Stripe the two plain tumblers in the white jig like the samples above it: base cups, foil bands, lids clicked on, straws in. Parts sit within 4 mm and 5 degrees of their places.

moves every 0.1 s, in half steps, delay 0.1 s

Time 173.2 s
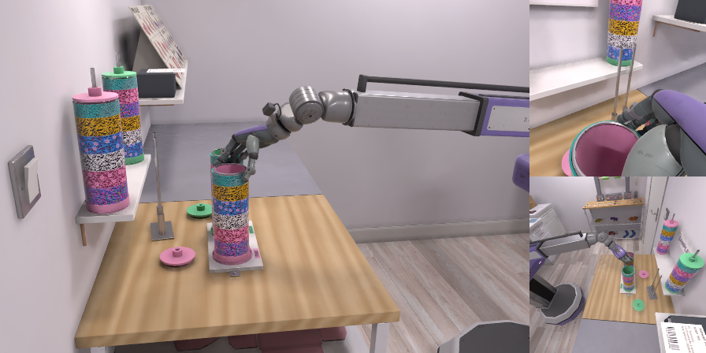C520 R482594518458584465431496573088t515497622i521600620m504599623r487596620l472594602e549557525

Rt500497500i500501500l500504498
Ri500499500
hold
Rl500501499
hold
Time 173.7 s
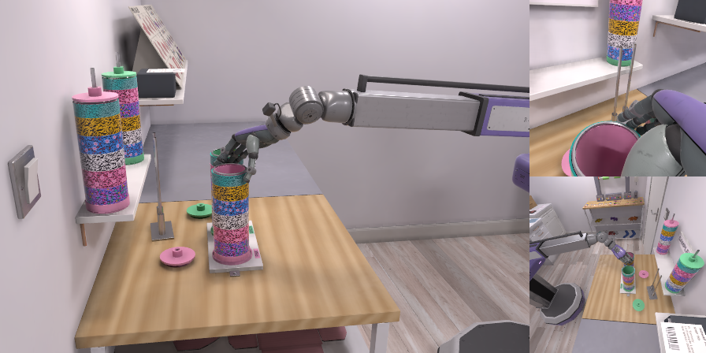C520 R482594518458584465431496573093t515492622i521601620m504602623r487603620l472599600e549557525

hold
hold
hold
R504496501
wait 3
R512488513
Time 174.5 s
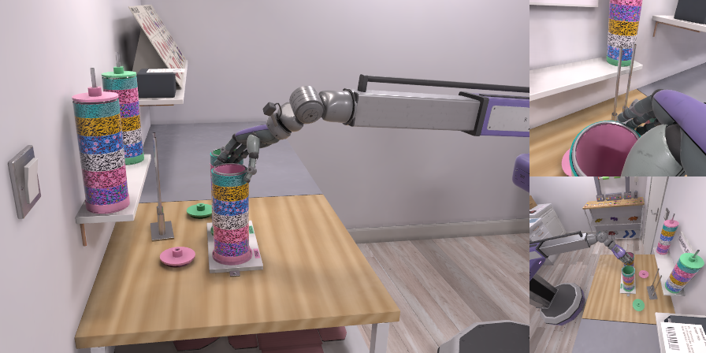C520 R483594518458584465431496573093t515492622i521601620m504602623r487603620l472600599e549557525

R524476523
R528470529
R527472526
R518482517
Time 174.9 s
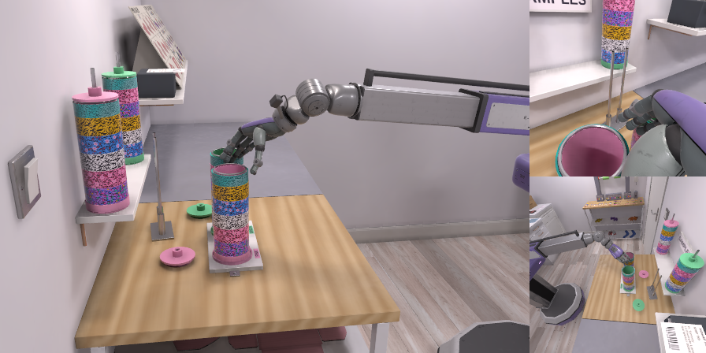C520 R487589522458584465431496573093t515492622i521601620m504602623r487603620l472600599e553554528

hold
hold
hold
hold
Rm500499500
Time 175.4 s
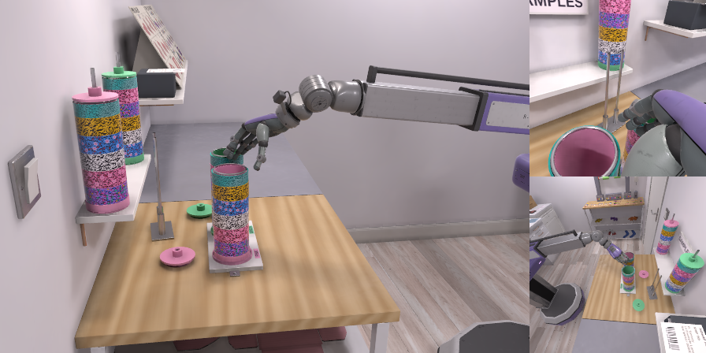C520 R488588523458584465431496573093t515492622i521601620m504602623r487603620l472600599e554552530

Ri498501500m500486500r500493501l500499501
Rt499499500i496502500m501462493r500473500l501484506
Rt500498500i495502499m501448481r502444484l505457502
Rm502452470r503439465l508441483
Rm503473476r502458462l508451470
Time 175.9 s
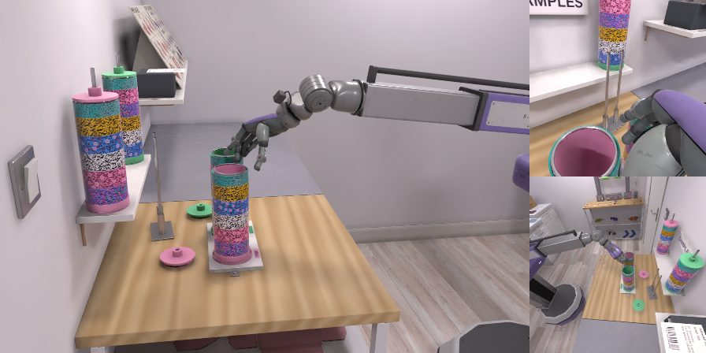C520 R488588523458584465431496573079t515491622i518603619m502567617r488575620l473582605e555552530

Rm502487482r501483476l505474469
Rm500495490r501495487l503493486
Rr501499495l502498496
R511492504t500503500i500497501r501499495l502499496
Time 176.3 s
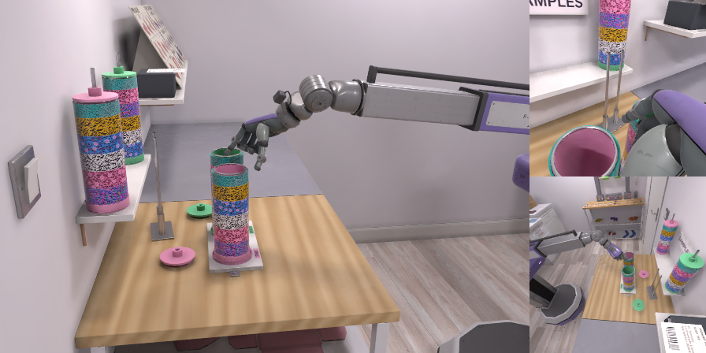C520 R488588523458584465431496573065t515490622i516603619m506538590r490533583l480533575e555552530

R527484507t500507500i500494502m500499499
R550470509t500510500i499491503l501500497
R574458513t500511500i499490503
R590450516t499511500i499490502
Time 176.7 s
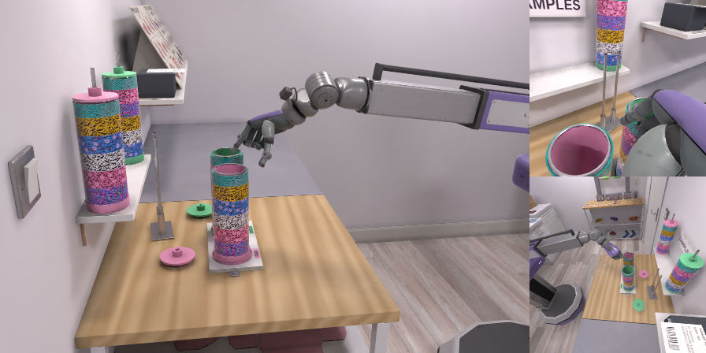C520 R493585524458584465431496573055t515497622i516598620m506536587r491532578l482532571e559550531

R596446516t500511500i500489502
R596444516t500510500i500489501
R594446516t500508500i500489501
R581454516t500506500i500489500
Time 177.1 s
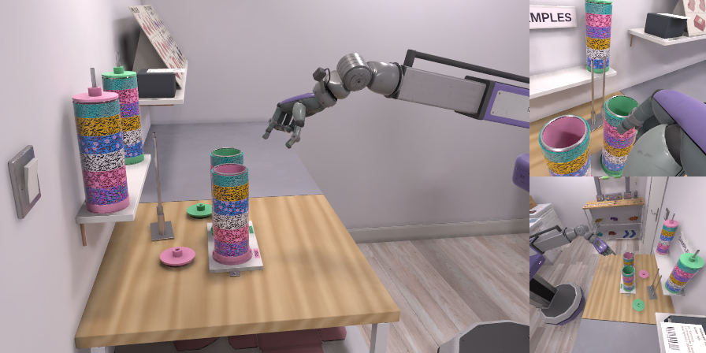C520 R509576526458584465431496573038t515508622i515586623m506536587r491532578l481532571e578542533

R564464512t500504500i500496500
R540476507t500505500
R520488505t500506500i500499500
Rt500498500i500495500m500500499
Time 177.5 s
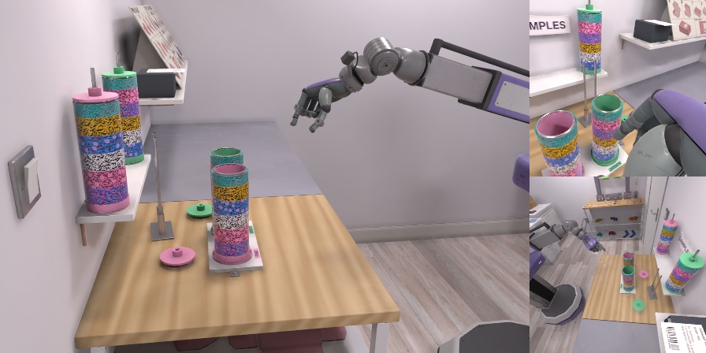C520 R525568529458584465431496573025t515516622i515576623m506536587r491532578l481532571e590536536

Rt500502499i500489499m500499497r500499497l501500498
Rt500499500i499499500m500501500r500500499l501500500
Rt500504500m500500501
Rr500500501 B504504500
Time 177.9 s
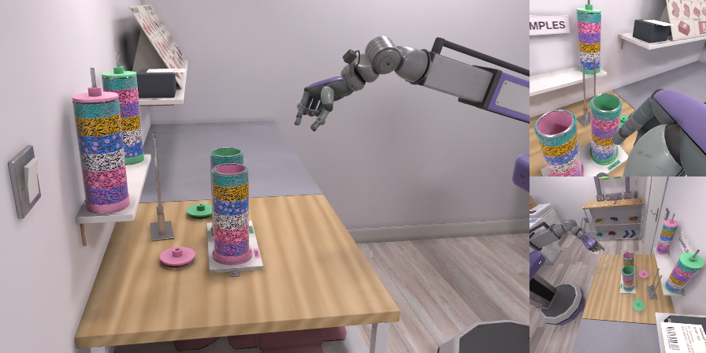C520 R525567529458584465431496573019t515519622i515569623m506536585r491531577l482532570e591536536

Rt500502500i500502500 B510510500
B518517500
B525524501
B532531501
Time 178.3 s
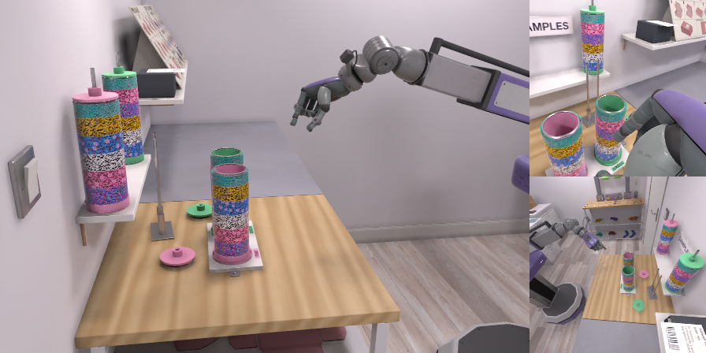C520 R522567525458584465431496573019t515521622i515573623m506536587r491531578l482532570e587536532

B537537501
B541541501
B546544501
B548546500
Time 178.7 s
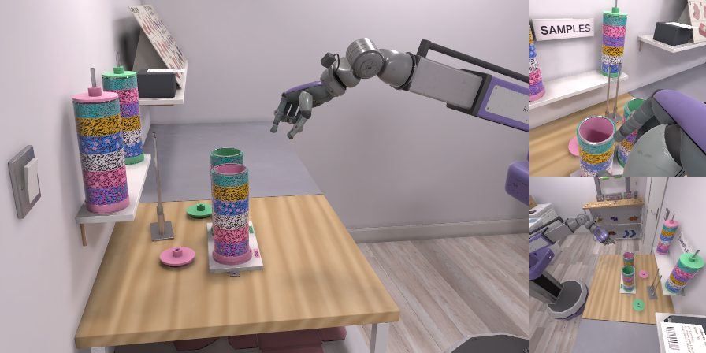C520 R510567507458584465431496572019t515521622i515573623m506536587r491531578l482532570e575536514

B550549500
B550550501
B551549501
B548547501
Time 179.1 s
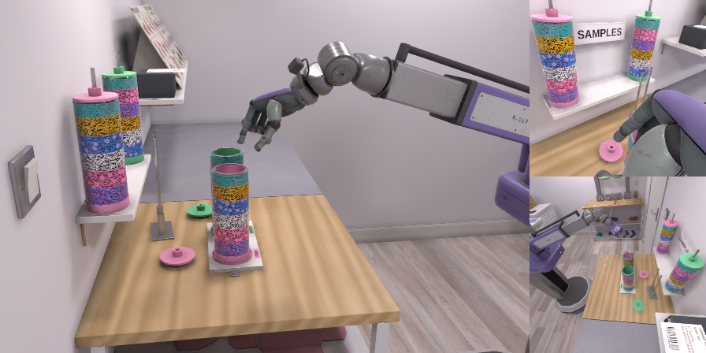C520 R494567487458584465431496572019t515521622i515573623m506536587r491531578l482532570e557536491

B545544501
B540539501
B536535501
B530529501
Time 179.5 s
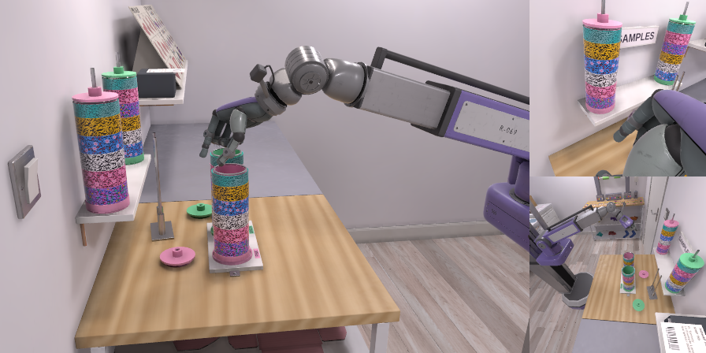C520 R478567464459584465431496572019t515521622i515573623m506536587r491531578l482532570e542536469

B524523500
B517516500
B509509500
hold
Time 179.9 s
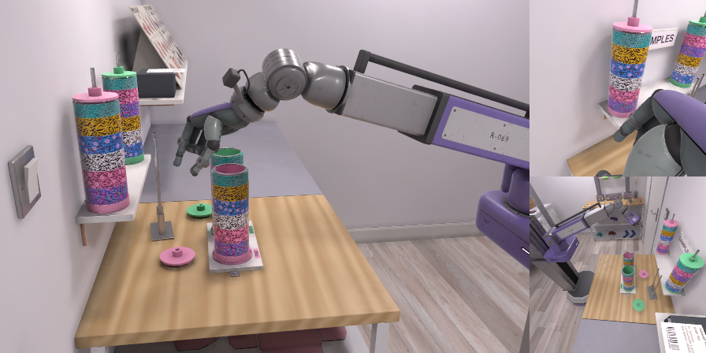C520 R467568450459584465431496572019t515521622i515573623m506536587r491531578l482532570e533535458

hold
hold
hold
R500514513499508502500
